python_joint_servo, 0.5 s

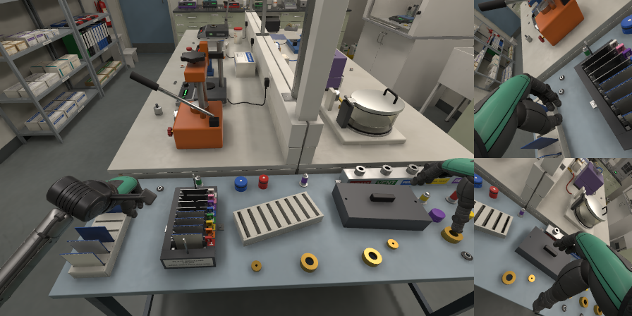R joints 43 115 -60 127 80 -34 27, 360 -424 276, 0 1 -100, 100 0 0, 96, tips 15 -12 123, 21 106 124, 4 106 125, -13 107 122, -28 104 102. L joints 2 38 -14 123 16 -76 31, 443 245 172, 6 5 -100, -100 -3 -7, 10, tips 15 -34 125, 24 -59 126, 7 -59 125, -10 -40 66, -22 -39 59. Torso joints 442. Base. Head -2 41. Camera 85 -3 649, 75 -3 -66, -4 -100 0
right.servo_j([0.756, 2.001, -1.049, 2.215, 1.390, -0.586, 0.475])
right.gripper.move(0.096)
right.move_thumb(0.015, -0.012, 0.123)
right.move_index(0.021, 0.106, 0.124)
right.move_middle(0.004, 0.106, 0.125)
right.move_ring(-0.013, 0.107, 0.122)
right.move_little(-0.028, 0.104, 0.102)
left.servo_j([0.028, 0.664, -0.240, 2.150, 0.277, -1.325, 0.550])
left.gripper.move(0.010)
left.move_thumb(0.015, -0.034, 0.125)
left.move_index(0.024, -0.059, 0.126)
left.move_middle(0.007, -0.059, 0.125)
left.move_ring(-0.010, -0.040, 0.066)
left.move_little(-0.022, -0.039, 0.059)
torso.move(0.442)
base.move(0.000, 0.000, 0.000)
head.move(-0.037, 0.716)

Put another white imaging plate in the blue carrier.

right.servo_j([0.755, 2.001, -1.048, 2.215, 1.388, -0.587, 0.477])
left.servo_j([-0.377, 0.877, 0.265, 2.077, 0.741, -1.076, 0.272])
left.move_ring(-0.010, -0.041, 0.065)
left.move_little(-0.021, -0.039, 0.059)
